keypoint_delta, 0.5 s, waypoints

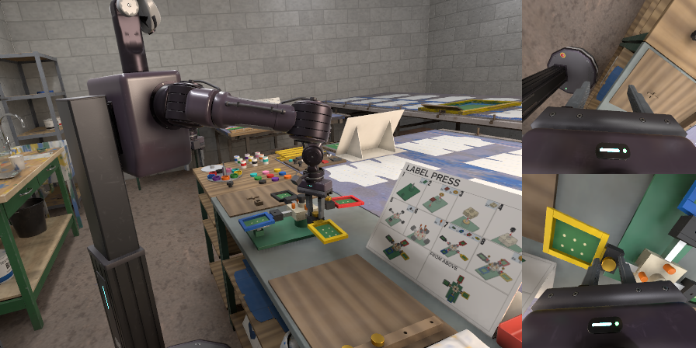R 143 474 1034, 0 100 0, -74 0 67, 33. L -327 363 1397, 0 100 0, 70 0 72, 70. Base. Camera 575, -3 29 96, 100 9 0

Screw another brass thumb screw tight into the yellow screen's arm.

R500499499509501557491501445 L500500500503500503497500497 B500500500
